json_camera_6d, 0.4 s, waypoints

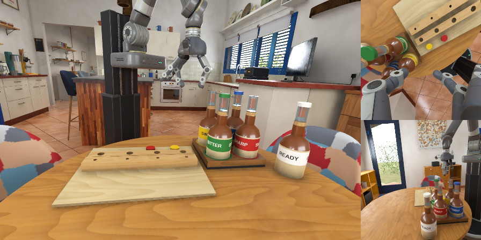R 46 -158 728, -2 97 26, -92 -12 37, 61, tips 0 -43 176, 30 125 157, 0 41 178, -30 124 157. Camera 348, 5 -96 -26
{"arm": {"position": [0.046, -0.158, 0.728], "rotation": [-0.389, 0.229, -0.892, -0.921, -0.118, 0.371], "gripper": 0.061, "thumb": [0.000, -0.043, 0.176], "index": [0.030, 0.125, 0.157], "middle": [0.000, 0.041, 0.178], "ring": [-0.030, 0.124, 0.157]}}

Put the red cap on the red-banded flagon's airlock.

{"arm": {"position": [-0.058, -0.031, 0.740], "rotation": [-0.332, 0.230, -0.915, -0.942, -0.123, 0.311], "gripper": 0.062, "thumb": [0.000, -0.043, 0.175], "index": [0.030, 0.125, 0.157], "middle": [0.000, 0.042, 0.178], "ring": [-0.030, 0.124, 0.156]}}
